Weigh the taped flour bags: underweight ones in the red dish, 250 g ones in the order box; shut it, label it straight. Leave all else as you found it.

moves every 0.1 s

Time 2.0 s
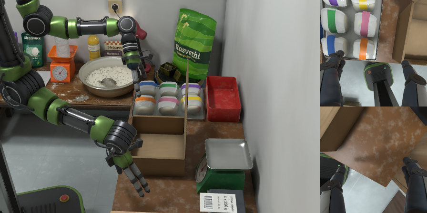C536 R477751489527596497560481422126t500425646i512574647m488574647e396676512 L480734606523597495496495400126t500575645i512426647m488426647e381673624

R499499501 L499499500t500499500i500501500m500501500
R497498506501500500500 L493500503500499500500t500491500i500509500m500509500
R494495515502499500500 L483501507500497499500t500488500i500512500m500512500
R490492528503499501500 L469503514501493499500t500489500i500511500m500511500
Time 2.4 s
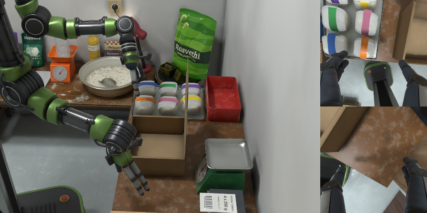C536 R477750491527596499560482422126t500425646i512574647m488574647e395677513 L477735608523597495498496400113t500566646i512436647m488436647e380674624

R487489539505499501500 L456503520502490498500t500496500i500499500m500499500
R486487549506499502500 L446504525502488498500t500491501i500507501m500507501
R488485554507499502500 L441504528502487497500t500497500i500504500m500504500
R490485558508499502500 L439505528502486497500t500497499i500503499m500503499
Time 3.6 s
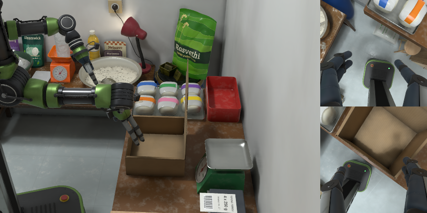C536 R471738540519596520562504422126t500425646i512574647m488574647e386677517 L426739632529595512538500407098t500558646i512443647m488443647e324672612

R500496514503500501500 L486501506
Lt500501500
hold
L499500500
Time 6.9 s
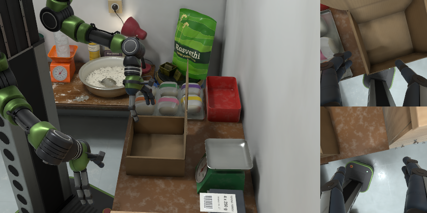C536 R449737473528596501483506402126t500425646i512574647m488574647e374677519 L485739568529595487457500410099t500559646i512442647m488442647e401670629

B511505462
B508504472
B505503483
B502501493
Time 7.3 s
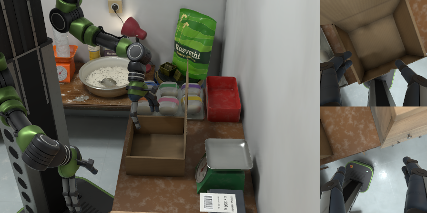C536 R444737467528596499474506404126t500425646i512574647m488574647e373677520 L488739558527595485449501414099t500559646i512442647m488442647e409670627

hold
hold
R506498505501500499500 L506502503502500503500
R515497510502500499500 L514506507504501507500
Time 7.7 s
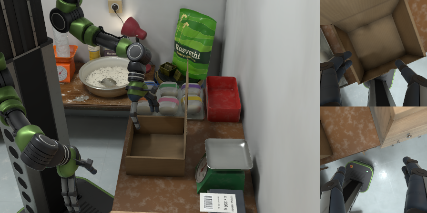C536 R444737467529596499474506404126t500425646i512574647m488574647e373677520 L488740558527595485449501414099t500559646i512442647m488442647e410670626

R526496516504500498500 L525510520505501513500
R533495519505500498500 L531514534504501517500
R539494522506500497500 L530514550500499516500
R543493522506500497500 L523513562495498513500
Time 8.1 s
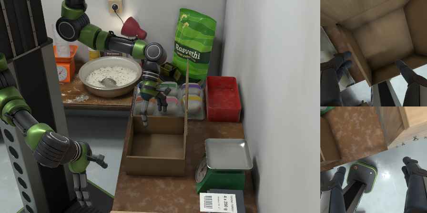C536 R453736472530595503474511404126t500425646i512574647m488574647e375677518 L496744567512599488449496414099t500559646i512442647m488442647e418674615

R546492522507500496500 L512511571491495509500
R548492521507500496500 L502509574490493505500
R550492519507499496500 L491507575491490500500
R551492516507499496500 L482504572493488496500
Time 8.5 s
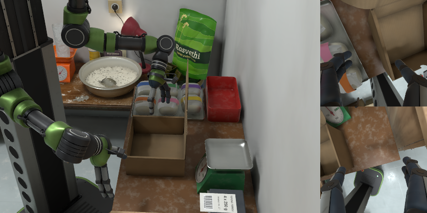C536 R469734479534594510474519405126t500425646i512574647m488574647e381677513 L499747590506597478455482412099t500559646i512442647m488442647e421675605

R551492513506499496500 L472502565496485492500
R551492511506499496500 L464500555500483488500
R551493510506498496500 L460504542505482486500
R549493509506498496500 L459508531509482485500
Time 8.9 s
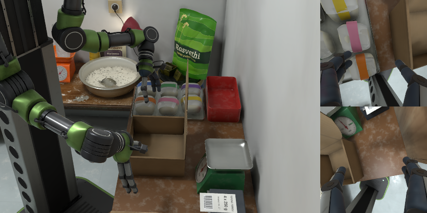C536 R486732484537591517477527406126t500425646i512574647m488574647e391674507 L490747609521595476469483406100t500559646i512442647m488442647e416673591

R546493508506499496500 L461513521511482486500
R542494506505499497500 L464515515511483487500
R535495505504499497500 L471513510509486489500
R527495504503499498500 L478510506508490492500
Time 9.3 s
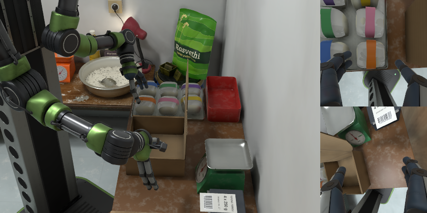C536 R500730486539589523479533408126t500425646i512574647m488574647e402670502 L479752615538592491486497401100t500559646i512442647m488442647e415667572

R517497503 L486506503505494495500
R508497502 L492503502
L496501502
R499498502500500499500
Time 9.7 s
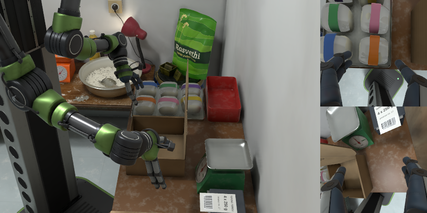C536 R505729486540588525480535408126t500425646i512574647m488574647e406669500 L476753616542591497491501400100t500559646i512442647m488442647e419665566

R499499501
hold
hold
hold
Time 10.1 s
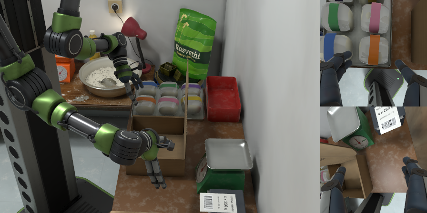C536 R505729486541588525480535408126t500425646i512574647m488574647e406669500 L476753616542591498491502400100t500559646i512442647m488442647e419665566

L499503500500499503500
L499507499501498506500
L500514499501497508500
L501519499501497508500
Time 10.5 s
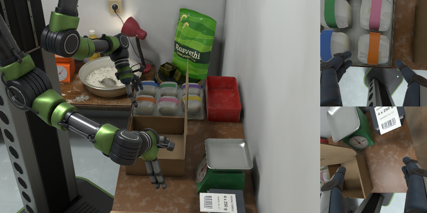C536 R505729486541588525480535408126t500425646i512574647m488574647e406669500 L476756615537593499493502400100t500559646i512442647m488442647e416665568

L503523500500498506500
L506525500
L507524500
L506520500
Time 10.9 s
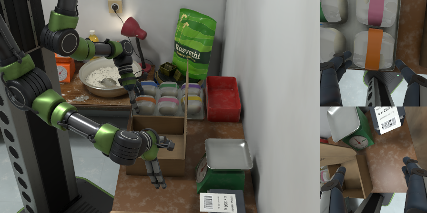C536 R505729486541588525480535408126t500425646i512574647m488574647e406669500 L477764615533595500494502400100t500559646i512442647m488442647e414667575

L504513501
hold
hold
hold
hold
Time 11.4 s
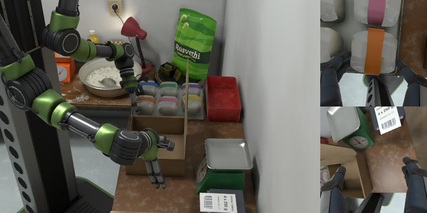C536 R505729486541588525480535408126t500425646i512574647m488574647e406669500 L478766615533594499494501400100t500559646i512442647m488442647e414668577

L497492501
L494482501
L490472501
L487466500
